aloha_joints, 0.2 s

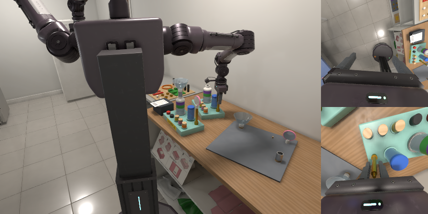R joints 42 83 -67 81 -65 -1 4, 372 -553 115, 0 0 -100, 99 -12 0, 24. L joints -30 146 44 94 -84 46 133, 483 251 507, 0 0 -100, 0 -100 0, 110. Torso joints 896. Base. Camera -730 -56 662, 89 -9 -44, -12 -99 -5
[-0.516, 2.551, 0.776, 1.645, -1.470, 0.802, 2.315, 1.00, 0.732, 1.454, -1.167, 1.418, -1.128, -0.023, 0.064, 0.22, 0.896, 0.000, 0.000, 0.000]

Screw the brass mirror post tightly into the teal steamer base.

[-0.516, 2.551, 0.776, 1.644, -1.470, 0.802, 2.315, 1.00, 0.744, 1.452, -1.179, 1.417, -1.129, -0.022, -0.406, 0.22, 0.896, 0.000, 0.000, 0.000]
